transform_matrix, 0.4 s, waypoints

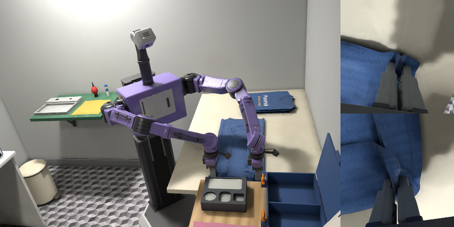R 463 97 18, 4 -3 -100, 74 -67 5, 10. L 609 264 18, 1 -1 -100, 75 -66 1, 9. Base. Camera 1584 -538 1068, -82 34 -45, 45 88 -17
right matrix: 0.668 0.743 0.040 0.463 0.744 -0.667 -0.033 0.097 0.002 0.052 -0.999 0.018; gripper: 0.010
left matrix: 0.665 0.747 0.014 0.609 0.747 -0.665 -0.005 0.264 0.005 0.014 -1.000 0.018; gripper: 0.009
base: 0.000 0.000 0.000

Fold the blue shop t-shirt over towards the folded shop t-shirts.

right matrix: 0.668 0.743 0.037 0.461 0.744 -0.667 -0.033 0.100 0.000 0.049 -0.999 0.023; gripper: 0.005
left matrix: 0.665 0.746 0.004 0.607 0.746 -0.665 -0.006 0.267 -0.002 0.007 -1.000 0.023; gripper: 0.005
